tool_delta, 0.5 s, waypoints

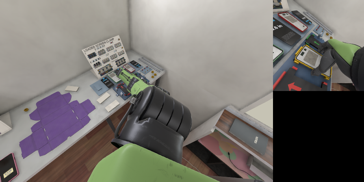R -49 734 662, 1 100 0, 73 0 68, 78, tips 15 0 125, 24 93 126, 6 93 126, -10 40 66. Base. Head -68 53. Camera 773, 0 80 61, 100 0 0

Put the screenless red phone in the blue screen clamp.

R499500463500500500499t500501500i500500500m500499500r500500500 B500500500 E501500
